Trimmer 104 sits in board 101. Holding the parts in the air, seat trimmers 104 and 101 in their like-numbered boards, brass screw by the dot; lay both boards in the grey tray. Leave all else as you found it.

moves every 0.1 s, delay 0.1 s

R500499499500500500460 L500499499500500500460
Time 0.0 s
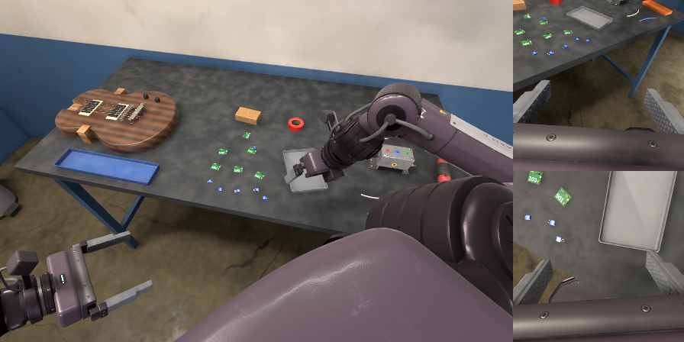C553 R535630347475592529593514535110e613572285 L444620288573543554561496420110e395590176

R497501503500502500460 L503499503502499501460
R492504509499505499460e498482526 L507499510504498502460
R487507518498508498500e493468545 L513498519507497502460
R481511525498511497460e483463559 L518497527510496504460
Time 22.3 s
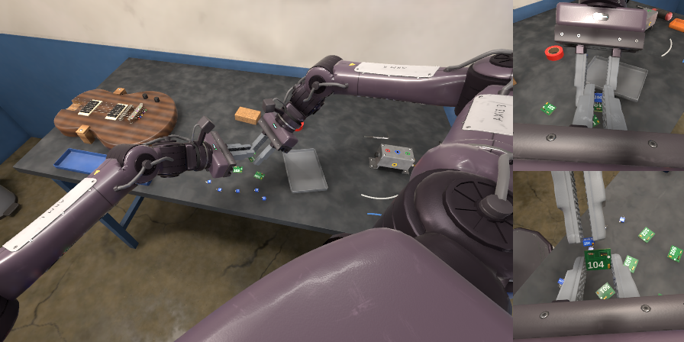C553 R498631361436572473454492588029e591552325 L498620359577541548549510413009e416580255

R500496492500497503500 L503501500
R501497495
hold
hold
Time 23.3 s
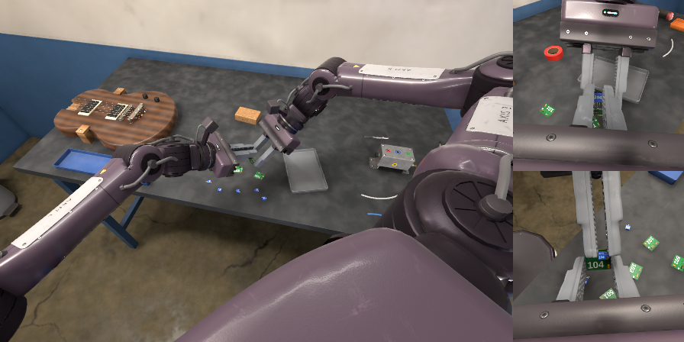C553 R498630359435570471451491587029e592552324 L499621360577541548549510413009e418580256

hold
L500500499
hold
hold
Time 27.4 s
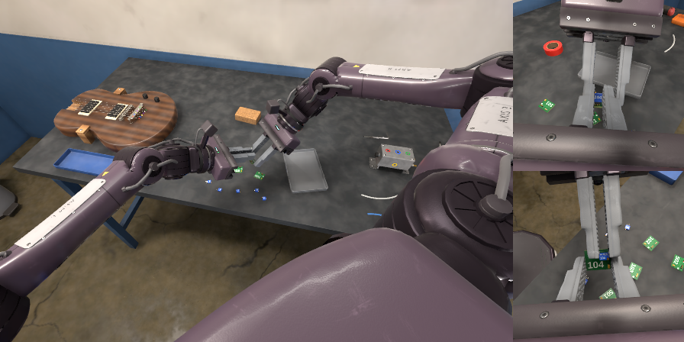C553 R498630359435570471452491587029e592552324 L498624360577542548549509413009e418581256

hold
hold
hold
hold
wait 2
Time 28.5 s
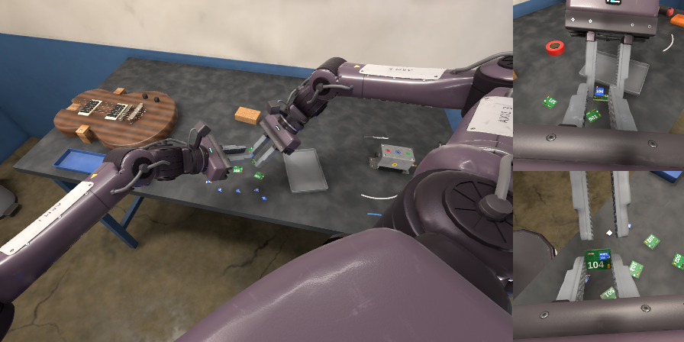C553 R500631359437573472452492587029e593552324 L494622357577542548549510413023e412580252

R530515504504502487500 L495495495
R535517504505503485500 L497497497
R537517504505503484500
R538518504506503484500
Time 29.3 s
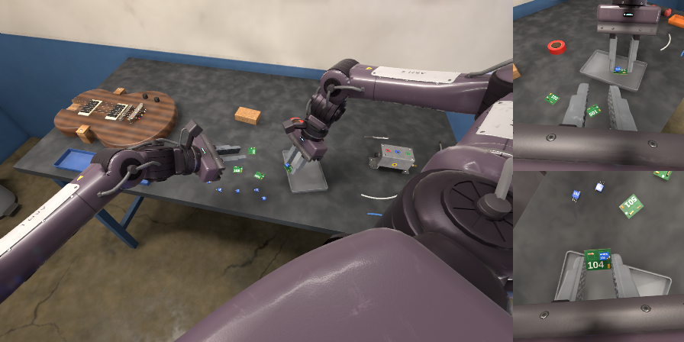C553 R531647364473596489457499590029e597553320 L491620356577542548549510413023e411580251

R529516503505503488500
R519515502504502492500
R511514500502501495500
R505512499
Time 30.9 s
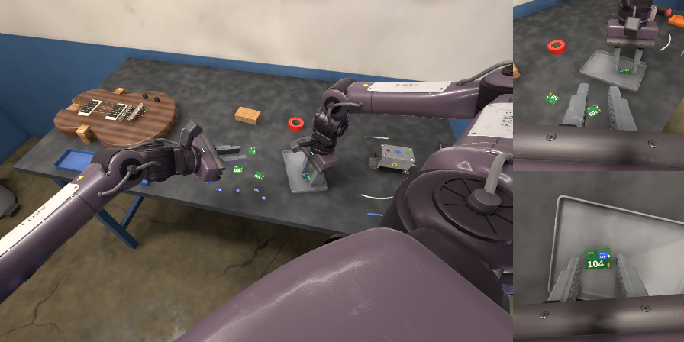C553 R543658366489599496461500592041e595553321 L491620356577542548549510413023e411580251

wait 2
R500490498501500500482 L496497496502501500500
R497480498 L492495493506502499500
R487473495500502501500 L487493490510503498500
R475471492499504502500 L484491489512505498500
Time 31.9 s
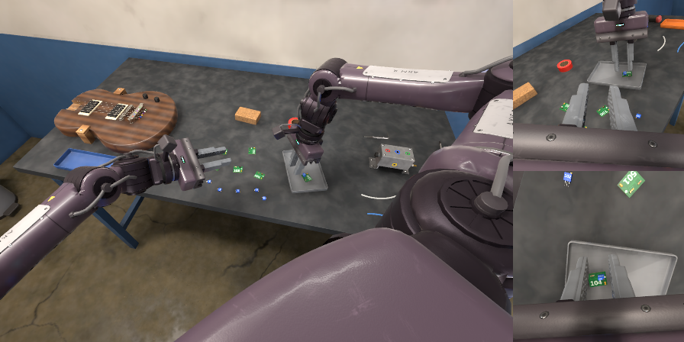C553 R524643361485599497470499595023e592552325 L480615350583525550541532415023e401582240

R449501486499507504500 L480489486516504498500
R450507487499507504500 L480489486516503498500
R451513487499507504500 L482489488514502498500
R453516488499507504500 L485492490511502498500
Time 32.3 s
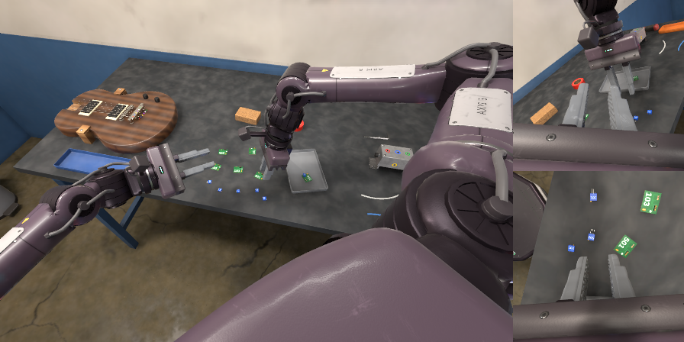C553 R504644357480598497479499598023e583552332 L473611345586513550539550422023e398584234

R463515490499506503500 L489494492509502498500e496497496
R474512493499504502500 L492496494507501499500e496496498
R483508495500502502500e484502507 L495496495505500500500e497497499
R488505496500501502500 L497497496503500500500e498496500
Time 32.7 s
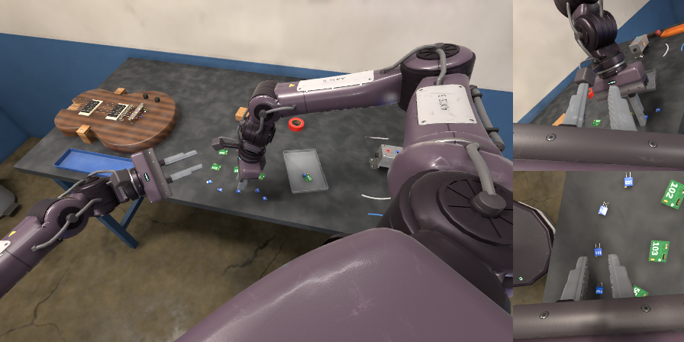C553 R488651353476597497488500599023e572555338 L468608342587503549538559429023e396583230

R494502497500501501500 L498497497e500498502
hold
hold
hold
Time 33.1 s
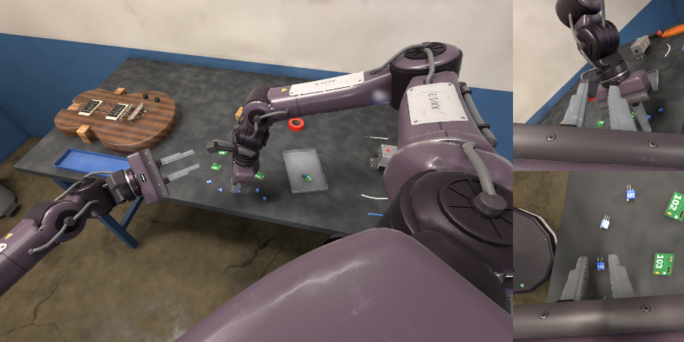C553 R484653352474597497490500599023e569555339 L466608341587502550538561431023e395582230

R499506499501499500500
R499514500501497500500
R499514499
R500510499
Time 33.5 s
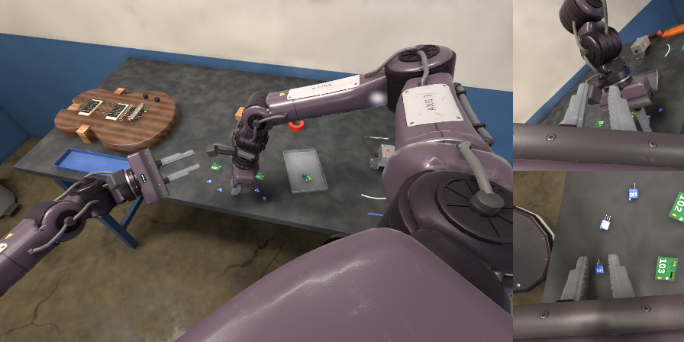C553 R484657352474597497487500599023e568557339 L466608341587502550538561431023e395582230

R500507499
R500505498
hold
hold
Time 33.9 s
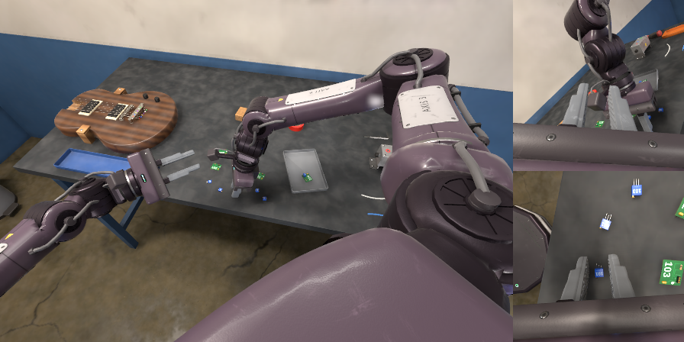C553 R484660352474597497487500599022e567558340 L466608341587502550538561431023e395582230

hold
R500500499500500499477
hold
hold
hold
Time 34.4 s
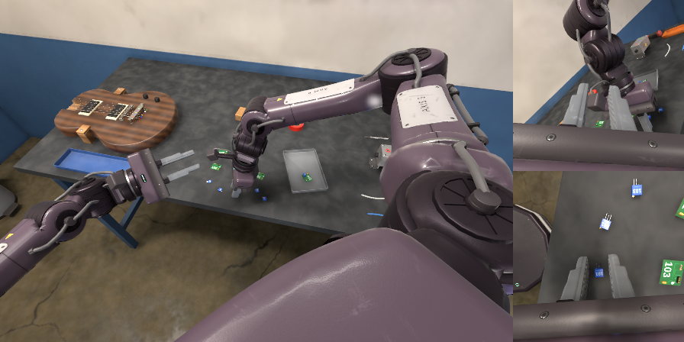C553 R484660353475597497487500599023e566558340 L466608341587502550538561431023e395582230

hold
R500499499
hold
hold
R500490499500500501500 L502498499
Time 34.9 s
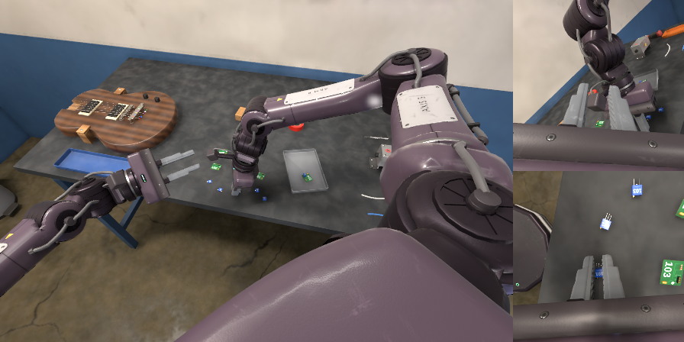C553 R484660352475597497487500599009e566558340 L466608341587502550538561431023e395582230

R501481499499501501500 L505498500
R502479500496505503500 L508497501501500501500
R504481501493509506500 L509497502
R505483502491511508500 L510496504501500501500
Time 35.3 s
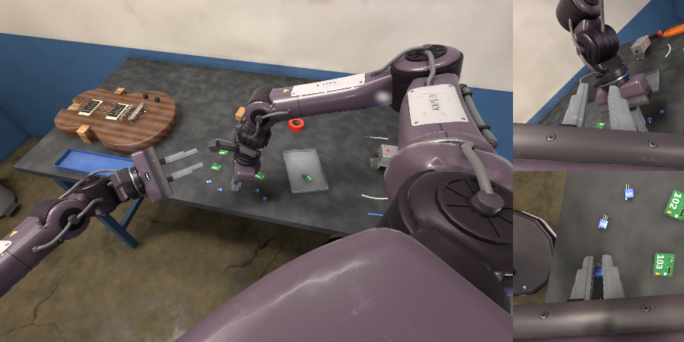C553 R485653353471596494492504600009e570556339 L469607342587503550537562431023e395582231

R506486502490511508500 L511496504502499502500
R506487502489511507500 L511496504502499502500
R506487502488512507500 L511497504
R505487502488512507500 L512496504501500501500
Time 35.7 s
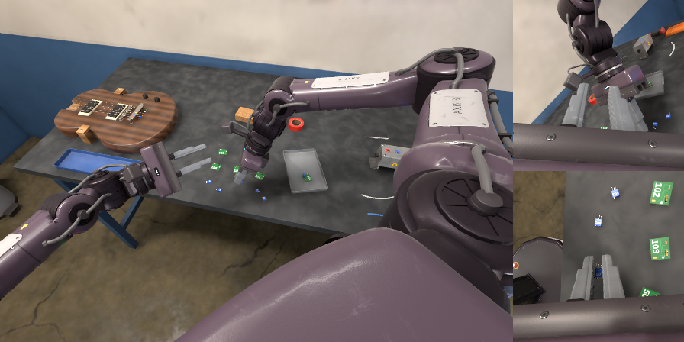C553 R488646355457589484511522597009e580555334 L474606345586504550536564433023e397582234

R506487502488511507500 L512496504502499502500
R506486502488510506500 L511496504502499502500e503494510
R506486502487510506500 L511496503501500502500e503492511
R506486502486510506500 L511496503501500502500e505495510
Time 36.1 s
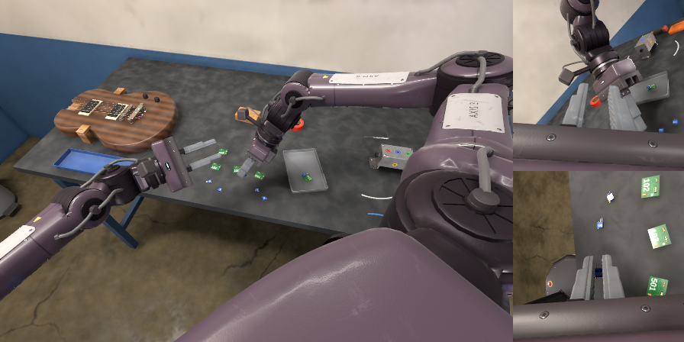C553 R490641356447582477522539589009e584555331 L479604347586505551535566434023e398581237

R506486502486510505500 L511496504
R506486502486510505500 L512496504501499501500
R506486502486509505500 L511496504502499502500
R506486502485508505500 L512496503502500502500
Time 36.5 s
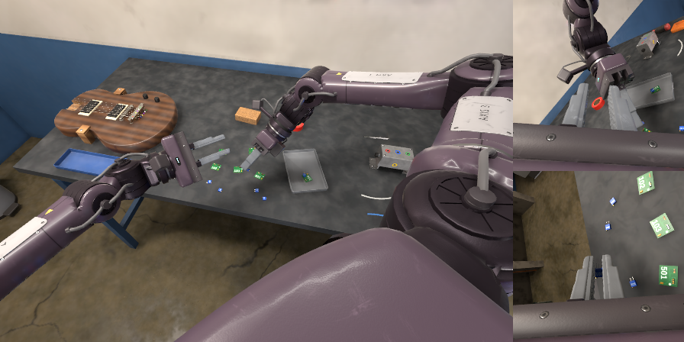C553 R493634358435569468531562572009e588555328 L485603350585506552534569436023e400580241

R507486502484508504500 L511497504501500502500
R507485503484508504500 L511496504501499502500
R506485502485507504500 L512496504
R506486501484506504500 L512496503501500501500
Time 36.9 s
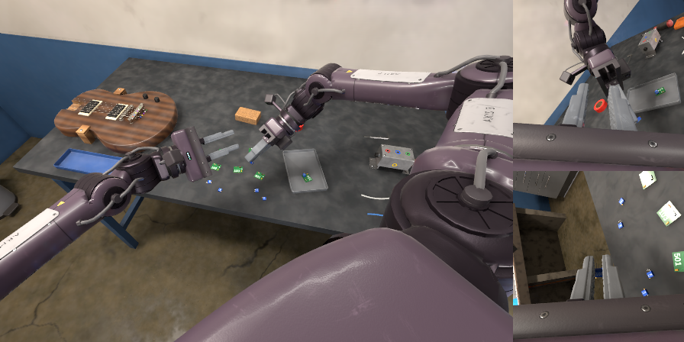C553 R496628359427556461534579551009e590555327 L490602352585508552532570437023e403579244

R507486502484506503500 L511496503502500502500e506494510
R507485503484506503500 L510496504e506492511
R506485503483505503500 L511496504501499501500e507494510
R507485502483505503500 L512496504501499502500
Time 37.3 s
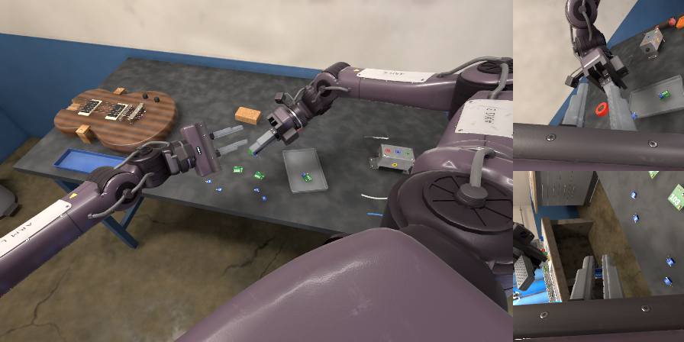C553 R499622361421542455534591526009e590556327 L495600355585508553531572439023e405576248

R507485502483504503500 L512496503502500502500
R507485502483503502500 L512496503502500502500
R506485502482503502500 L511496504
R507486502482503502500 L511496504501499501500
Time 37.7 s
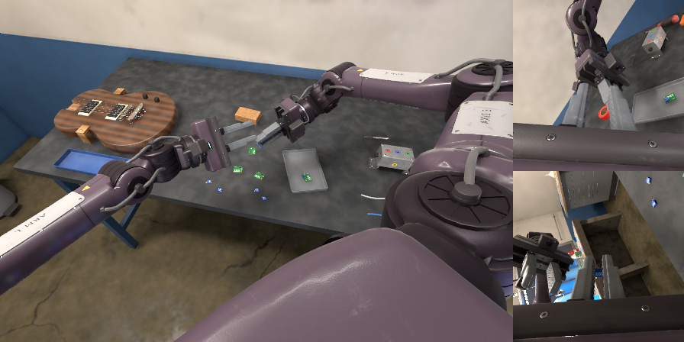C553 R502616363418529451532595502009e589556327 L500599357584510553529574440023e407575251

R507485502483502502500 L511496504501499502500e509494510
R507485502483501502500 L512496504501500502500e509491510
R508485502482500502500 L511496504501500501500e510493510
R507485503482500502500 L511497504501500501500
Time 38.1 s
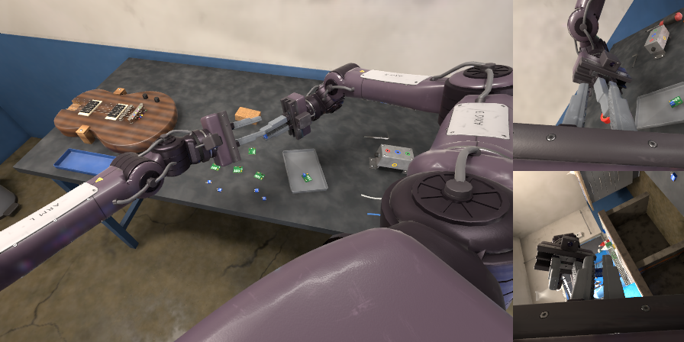C553 R505610365416512448529592475009e588558328 L505598360584511554528576441023e410573254

R506485503483500502500 L511498504501500501500
R507486501484499502500 L510499503
R507487501485498501500 L508500503
R505490501488499501500 L505500502
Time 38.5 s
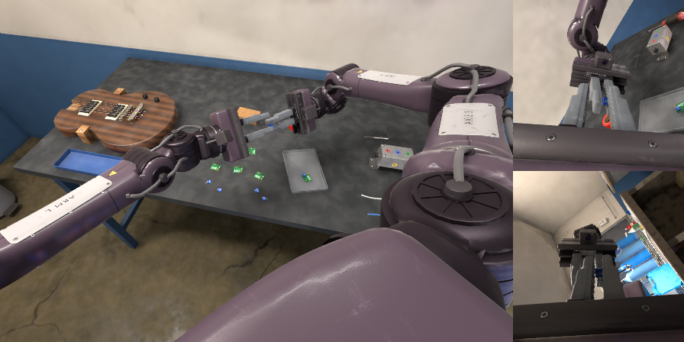C553 R509605367416496446527584452009e585560330 L509598362584511554527577442023e414572257

R503492500492499501500 L504499500
R502494499495499500500 L502499500
R501495499496499500500 L501499499
L501499498
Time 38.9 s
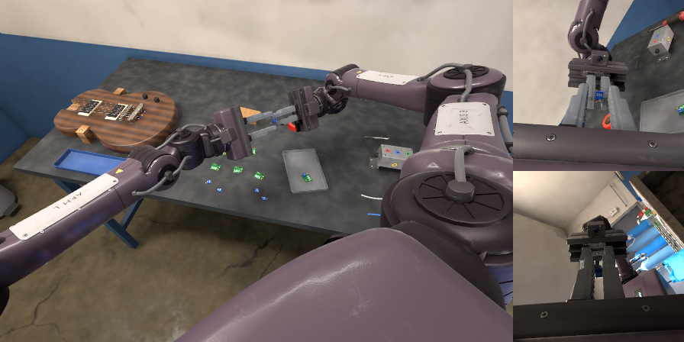C553 R510602368417489445528577442009e583560331 L511598363584511554527577442023e416572259

hold
hold
hold
L503500501
L506500503501499500500
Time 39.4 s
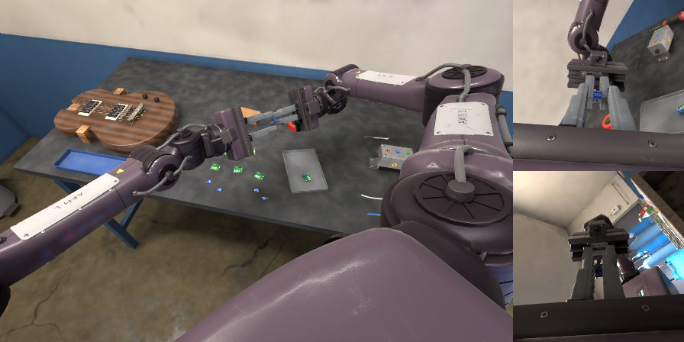C553 R510602368417489445528577442009e583560331 L512598364584511554527577442023e417572259

L507500503
L505499501
hold
L500499499
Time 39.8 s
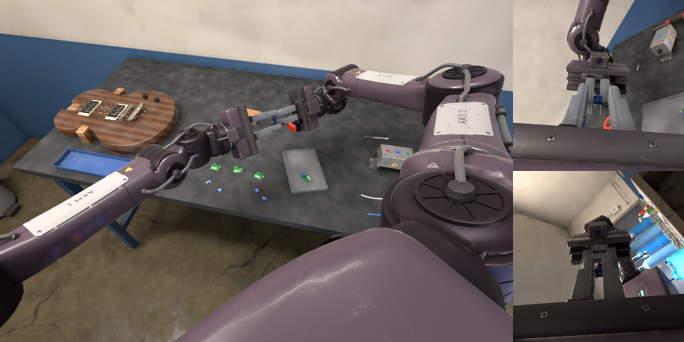C553 R510602368417488445528577442009e583560331 L514598365583511555528577443023e419573260

hold
L500499498
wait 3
L499498497
hold
L500499498
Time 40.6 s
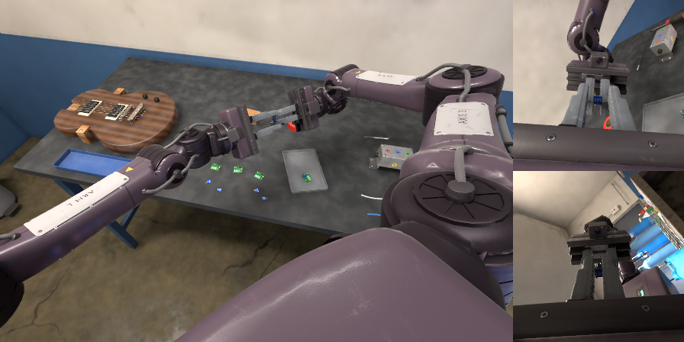C553 R510602368417489445528577442009e583560331 L514598365583511555528577443023e419573260

hold
hold
hold
L500499498500500500477
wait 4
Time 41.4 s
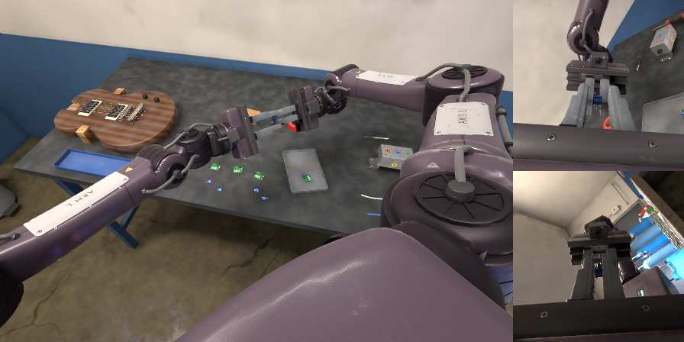C553 R510602368417489445528577442009e583560331 L514598365583511555528577443010e419573260

hold
hold
hold
R500499498500500500514
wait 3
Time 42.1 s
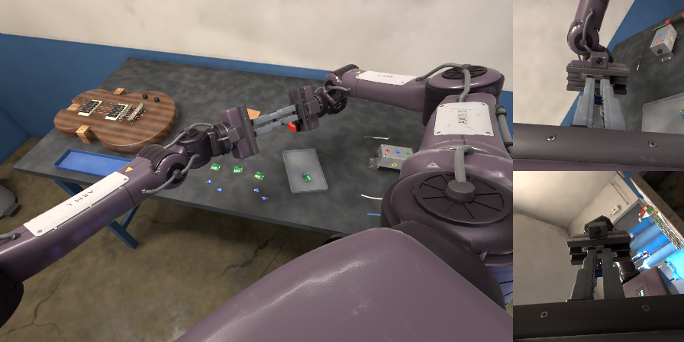C553 R510602368417488445528577442012e583560331 L514598365583511555528577443009e419573260

hold
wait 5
R499498497
hold
hold
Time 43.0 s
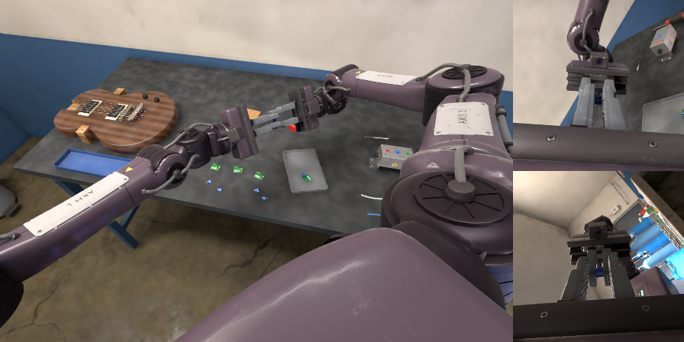C553 R510601368417488445528577442023e583560331 L514598365583511555528577443009e419573260

hold
R507501503500500500523 L492501498498500500500
R513503508500500498500 L483504497497500499500
R509507508499500493500 L473508497495500499500
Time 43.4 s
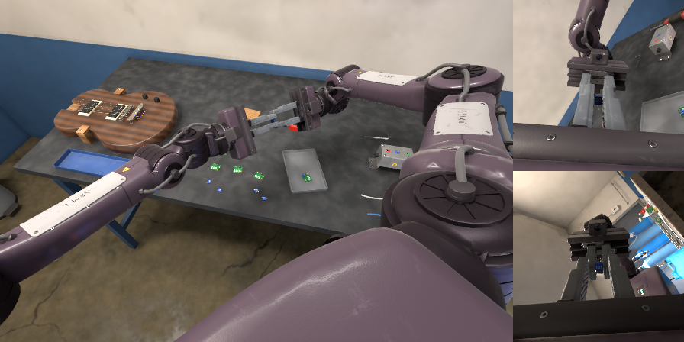C553 R512602369417489445528576442023e583560331 L511599365583512555528576441009e418572260

R502511507499500488500 L466511496494501499500
R496513505498500484500 L460512495493501498500
R494514504498501482500 L457514495492500498500
R493514503498502482500 L456514496491500498500
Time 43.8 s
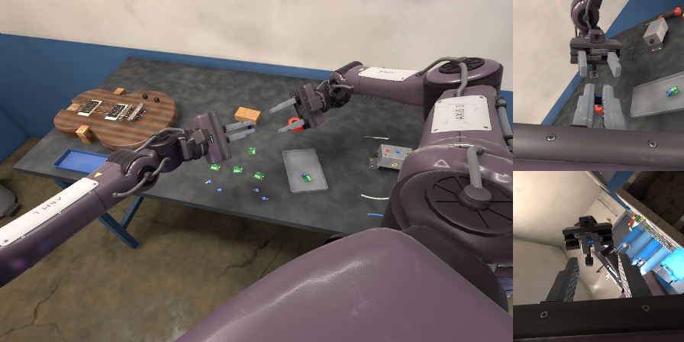C553 R513608373416507446545566440046e582557332 L493605363584516553530568433009e410573254

R493514504498502482500 L456514496492501498500
R494515504498502482500 L457514495492501499500
R494515505498503482500 L457514495492500499500
R494514504498504483500 L457513496492500498500
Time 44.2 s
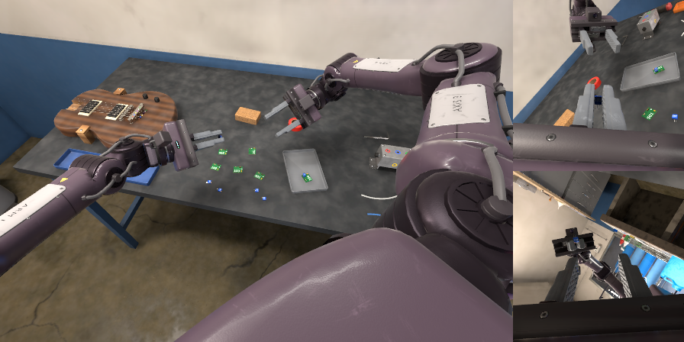C553 R510616376419527448558549436046e578552334 L474612362584520550531558424009e406572251

R495514504498504483500 L457514496492500498500
R495514504498505482500 L463512496493500499500
R495514505499506483500 L470509496494500499500
R495514504499506483500 L478506496495500499500
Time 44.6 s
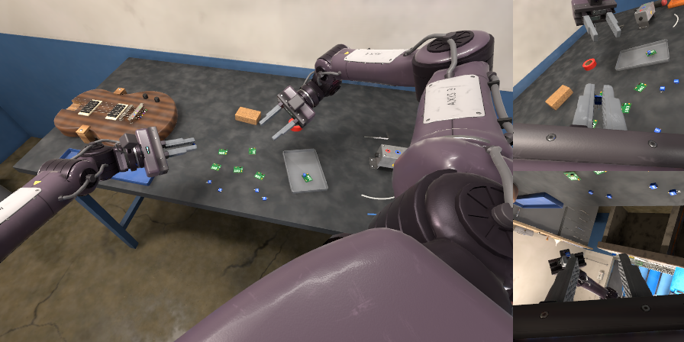C553 R508621378424544452564533430046e576550336 L459617361585523548532549419009e405572250

R495514504499506483500 L484505497497500500500
R495514505500507484500 L489503498498500500500
R495514505500507484500 L493501498
R495513505500508483500 L497500497
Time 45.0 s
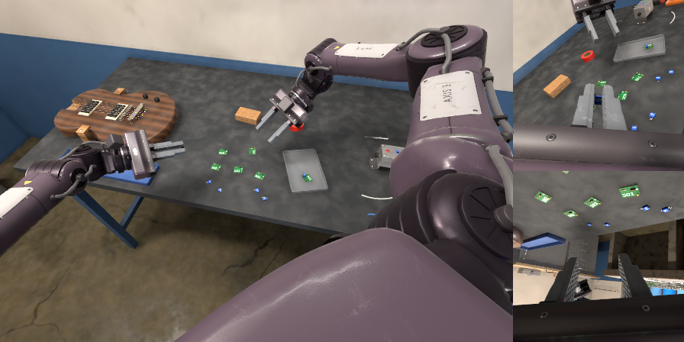C553 R506629381435564459562514423046e572549337 L452619361585525546532545417009e406572251

R495513505500509484500
R495513505501509485500 L500499498
R496513505501509484500
R496513505501510484500
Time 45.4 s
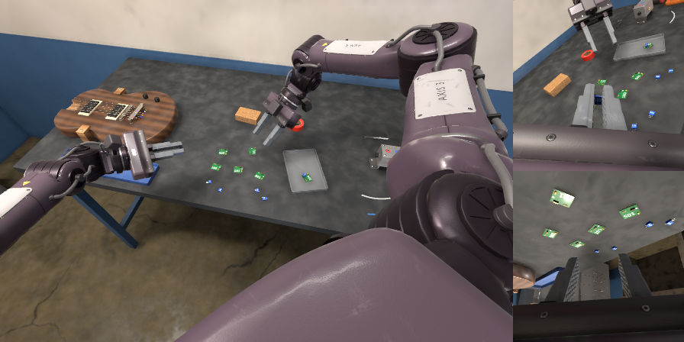C553 R504636385447579468552500415046e568548339 L452619361585525546532545417009e406572251

R495513505502510485500
R495513505503510486500
R496513505503511486500e484498506
R497513506503511486500
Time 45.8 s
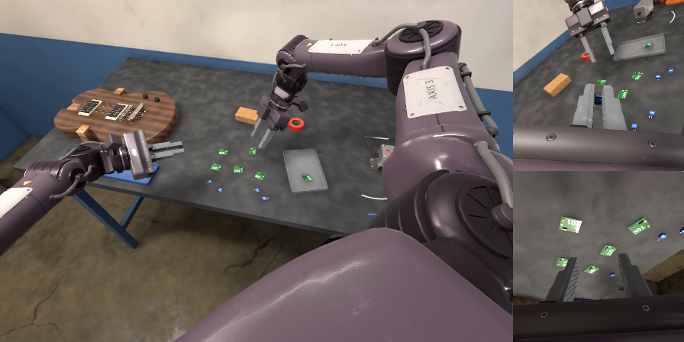C553 R502642388462590478537493407046e564548340 L452620361585525546532545417009e406572250

R496512506504511486500
R496512505504512487500
R496512505505512487500
R496511506505512487500
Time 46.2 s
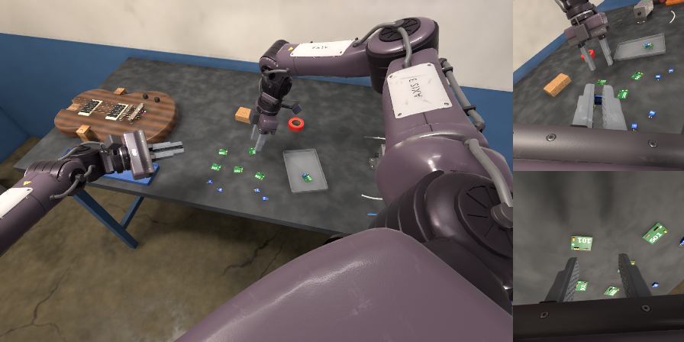C553 R500648391478597489518493402046e557548342 L452620361585525547533545417009e406572251

R496510505505511488500
R498509503505509491500
R499506503504507494500
R499504501503505495500
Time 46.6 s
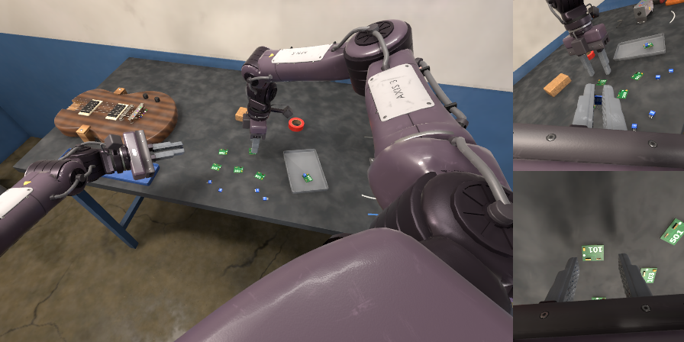C553 R499653394491600498503498400046e550550343 L452620361585525546533545417009e406572251

R499502500502503496500
hold
hold
R501499499
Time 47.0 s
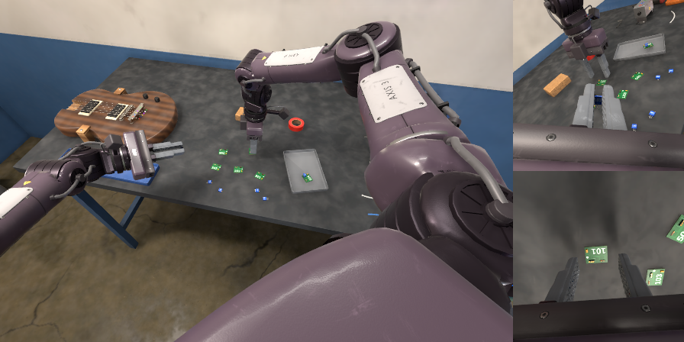C553 R498654394495600500500500400046e547550343 L452620361585525546532545417009e406572251

hold
R500500498
R500503499500501500500
R501508500
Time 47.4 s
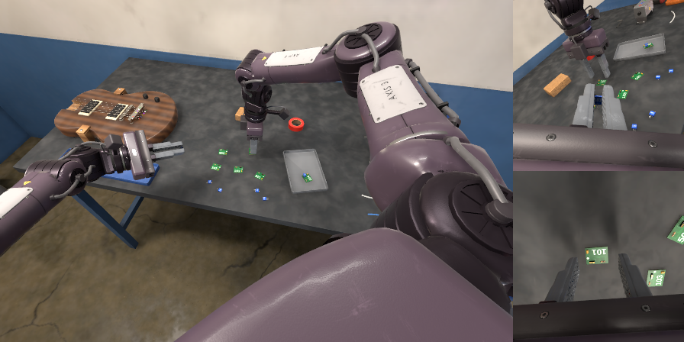C553 R498654394495600500500500400046e547551343 L452620361585525547532545417009e406572251

R501511499501501500500
R501511499
R501508499
R501505498
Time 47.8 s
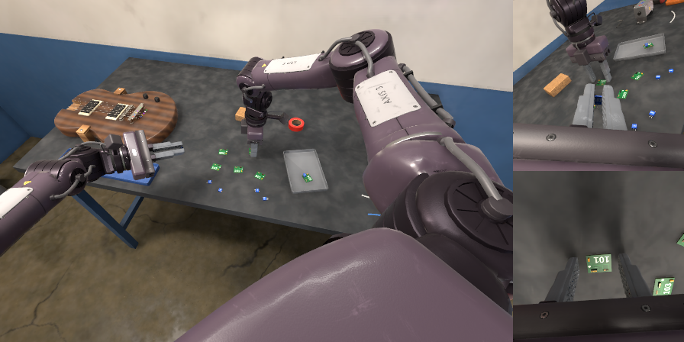C553 R499659395495600500498500400046e546553343 L452620361585525546532545417009e406572250

R500503498
R500502499
hold
R500501498
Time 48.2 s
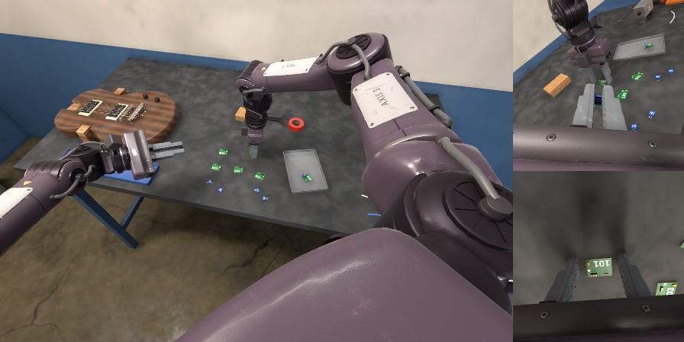C553 R499661395495600500499500400046e545555344 L452620361585525547533545417009e406572251

hold
hold
R500500498500500500460
R500500498500500500460
R500500498500500500460
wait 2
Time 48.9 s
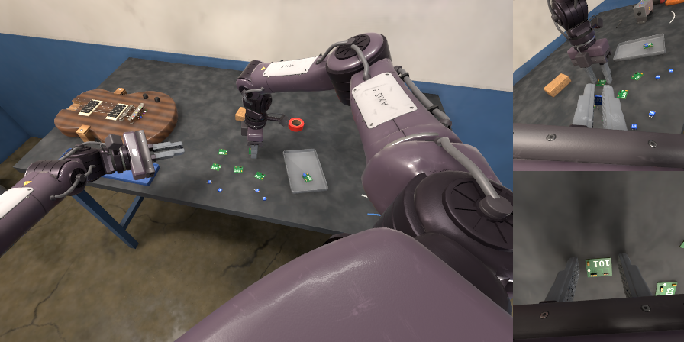C553 R499660395495600500499500400045e545555344 L452620361585525546533545417009e406572251

R500500498500500501461
hold
hold
R500491498 L502498498499499500500
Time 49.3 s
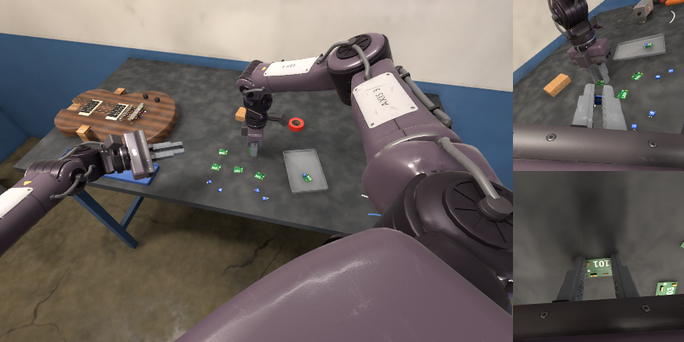C553 R499660395494600500499500400029e545555344 L452620361585525546532545417009e406572251

R499482497500499501500 L505497499498498499500
R494476492500496504500 L508495499498497499500
R490476486499492506500e511488500 L510495499498496499500
R486477484499489509500e513488499 L511494500497495499500
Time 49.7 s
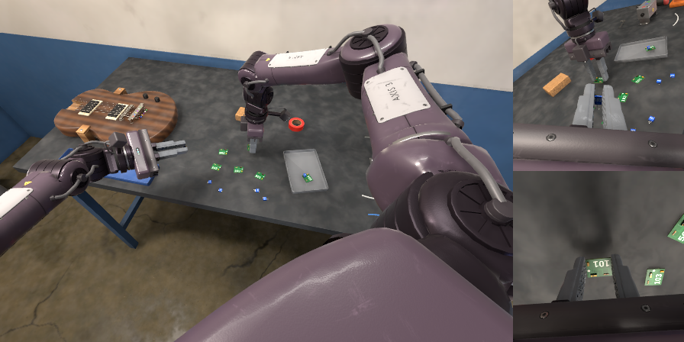C553 R496652392489599499505500400029e551549343 L455618361583525549537542417009e404571249

R484480483499487510500 L512494500497495498500
R484481482499487511500 L513494501497495498500
R484480482500487511500 L513494501496495498500
R484480482501487511500 L513494501497495498500
